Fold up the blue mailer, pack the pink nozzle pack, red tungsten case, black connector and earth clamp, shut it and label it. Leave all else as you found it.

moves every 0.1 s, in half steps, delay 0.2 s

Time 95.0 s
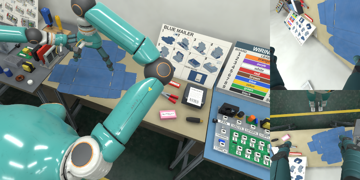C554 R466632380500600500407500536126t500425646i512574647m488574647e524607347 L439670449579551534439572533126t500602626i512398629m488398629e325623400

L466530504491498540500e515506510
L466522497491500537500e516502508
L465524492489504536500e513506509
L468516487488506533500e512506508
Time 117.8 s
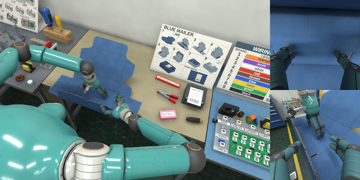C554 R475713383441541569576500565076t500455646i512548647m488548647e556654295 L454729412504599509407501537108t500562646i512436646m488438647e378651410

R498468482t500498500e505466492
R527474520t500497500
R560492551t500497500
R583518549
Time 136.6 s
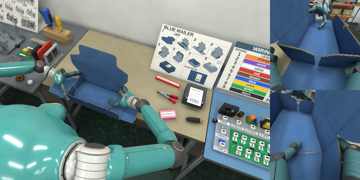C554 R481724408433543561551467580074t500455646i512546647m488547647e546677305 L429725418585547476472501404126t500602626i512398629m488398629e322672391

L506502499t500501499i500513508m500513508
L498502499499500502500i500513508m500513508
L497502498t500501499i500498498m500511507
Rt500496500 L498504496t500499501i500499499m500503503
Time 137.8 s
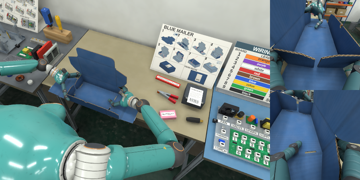C554 R481724408433543561551467580074t500455645i512546647m488547647e546677305 L429725417583547471467500406126t500598629i512411636m488415639e323671393

R522502495 Lt500497503m500506504
R551482490 Lt500497503i500504502m500507504
R576474482i500502500 Lt500496503m500508504
R586476474m500501500 Lt500495504i500504503m500509504
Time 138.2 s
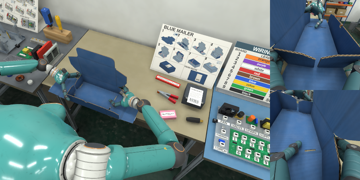C554 R488721407434544561551466579077t500452646i512546647m488547647e547676303 L429725417583547471467500406126t500597629i512412637m488416640e323671393

R589486472e512486455 Lt500495504m500509504
R589488472t500502500i500498500m500499500 Li500504502
R564490475508494495500t500510500i500489500m500490500 Lt500494504i500505503m500510505
R527496477519488489500t500512500i500488500m500488500 L501504498t500493505i500506503m500511505
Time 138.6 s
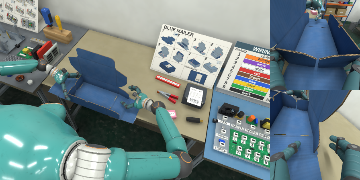C554 R505718401434544561550465579079t500452646i512547647m488548647e550673293 L429725417583547471467500406126t500596631i512414638m488418641e323671393

R503496481526484486500i500488500m500488500 Lt500492505m500511505
R498496484527482484500t500511500i500488500m500488500 Lt500492505i500505503m500512505
R499496490527482484500t500512500i500489500m500488500 Li500505503m500513506
R501498498527482484500t500506499i500496499m500496499 Lt500492505
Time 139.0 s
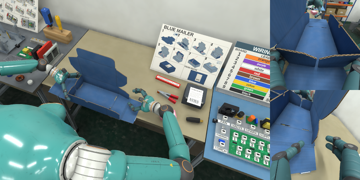C554 R508716397432540561537447576053t500464646i512534647m488535647e549676288 L429725417583547471467500406126t500595631i512415639m488419642e323671393

R501500506526482486500t500501500i500499500m500499500 Lm500514505
R502500511526482486500t500505499i500497499m500497499
R503502514527482484500t500515496i500489498m500489498
R502502516527484484500t500503500i500497500m500497500e489516521
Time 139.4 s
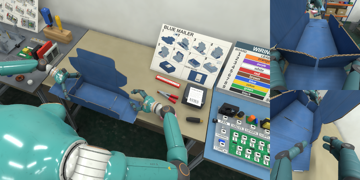C554 R509716398428536560520429567041t500471645i512528646m488529646e547681289 L429725417583547471467500406126t500595631i512415639m488419642e323671392

R502500516526484486500t500498501i500500501e490514522
R500500514526482486500m500503501e489514524
R502504516527482484500
R504502517527482484500
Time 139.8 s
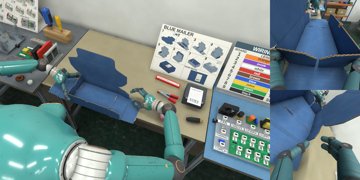C554 R509716401424532557501414551034t500474645i512525647m488525646e544684294 L429725417583547471467500406126t500595631i512415639m488420642e323671393

R503504514527482484500 Lt500493505i500504502m500514506
R501502513527484484500
R499502513527484484500
R497504512526482486500
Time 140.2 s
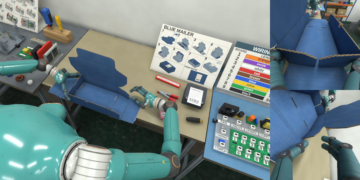C554 R510716404421530554487407533034t500474645i512525647m488525646e541687299 L429725417583547471467500406126t500595631i512415639m488419642e323671393

R479504517520486487500
R455504528513492492500
R451504506508496495500e494508501
R460504469 Li500503501m500516506
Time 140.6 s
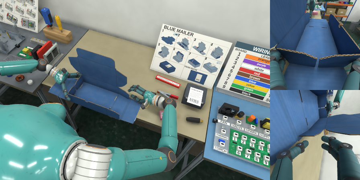C554 R503716408418529550476404516034t500474645i512525647m488525646e538689305 L429725417583547471467500405126t500595631i512416639m488420642e323671393

R465506451
R457504456t500498500i500502500m500502500
R449500469t500495500i500504500m500504500
R441496481t500495500
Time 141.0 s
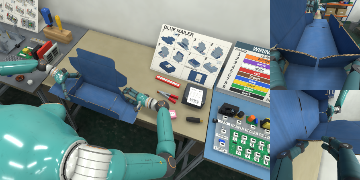C554 R494717400419529550475404515036t500473645i512526647m488526646e539691296 L429725417583547471467500406126t500596631i512416639m488420642e323671393

R439496494t500496500
R442500505t500497500e493506510 Li500501501m500516506
R459500509
hold
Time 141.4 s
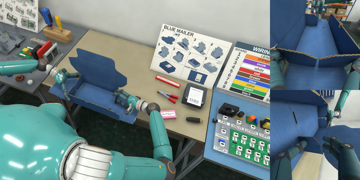C554 R483717399419530550475404515044t500468645i512529647m488529646e538693294 L429725417583547471467500406126t500596631i512416639m488420642e323671393

R511500498t500501500
R537500491
R555492471500496500500t500502500
R559482445500492500500t500502500
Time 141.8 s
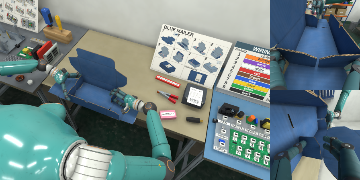C554 R484717398419529550475404515044t500468645i512529647m488529646e538692294 L429725417583547471467500406126t500596631i512415639m488420642e323671393

R555478430499490502500
R547480423499488502500e523470446
R524492418500486500500e518474443
R496506414500486500500e507484438
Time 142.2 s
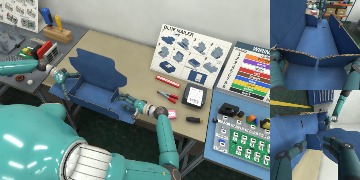C554 R496713384415529544474404514043t500470645i512529647m488529646e543687283 L429725417583547471467500406126t500596631i512415639m488420642e323671393

R478514409500488500500e497492434
R474514412502488501500e495490435
R481512438
R493506474499496502500
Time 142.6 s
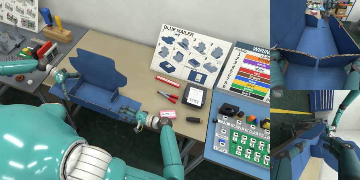C554 R493715365412530537472405511042t500470645i512529647m488529646e543684269 L429725417583547471467500406126t500596631i512415639m488420642e323671393

hold
hold
R469500518
R447498537
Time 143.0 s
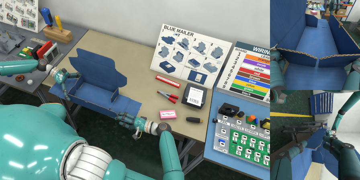C554 R492716361411529535473404511042t500470645i512529647m488529646e543683267 L429725417583547471467500406126t500596631i512415639m488420642e323671393

R475500550
R515504557
R520506565 Lt500493505i500501501m500517507
R503506569e497510567
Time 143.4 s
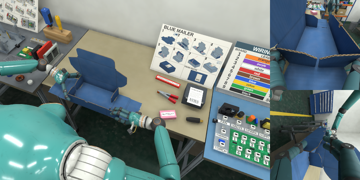C554 R488716371411529535473404511042t500470645i512529647m488529646e542688276 L429725417583547471467500406126t500596631i512415639m488420642e323671393

R483504567
R468502560
R455502547
R451502535
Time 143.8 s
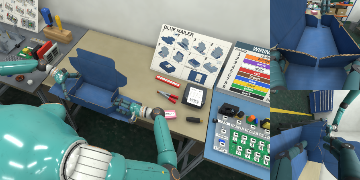C554 R485716385411529535473404511042t500470645i512529647m488529646e540691290 L429725417583547471467500406126t500596631i512415639m488420643e323671393

R467500522
R491500506
R519500489
R541498474501502498500t500496500i500504500m500504500
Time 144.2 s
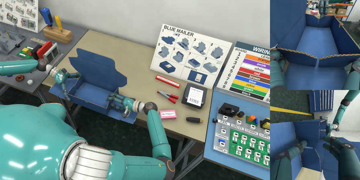C554 R478717390411529535473404511042t500470645i512529647m488529646e538693295 L429725417583547471467500406126t500596631i512415639m488420643e323671393

R547492457499506494500e526472448
R542484442495510492500t500496500i500504500m500504500
R538480434495514490500t500495500i500505500m500505500
R536482433495514490500
